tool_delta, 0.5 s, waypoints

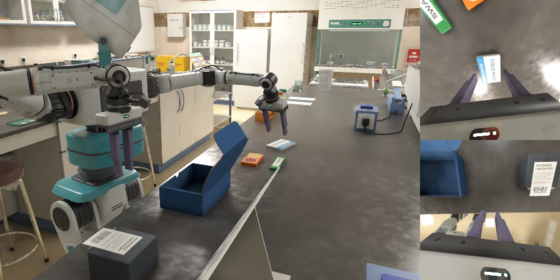R -243 373 950, 0 100 0, -54 0 -84, 30. L 316 454 1639, 24 93 27, -76 0 65, 76. Base. Camera 544, 0 29 96, 100 0 0

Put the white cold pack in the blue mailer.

R500499500 L475500562501518504540 B500500500
